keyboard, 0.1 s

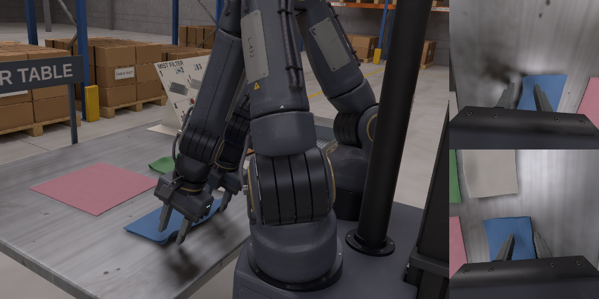R 1 463 942, -16 94 31, 82 30 -48, 38. L -88 464 787, -26 95 15, -82 -30 48, 38. Base. Camera 491, 2 33 94, 100 -5 0

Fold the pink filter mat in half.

R> d3 w2 k2 l1 L> d1 f1 s1 k1 l2
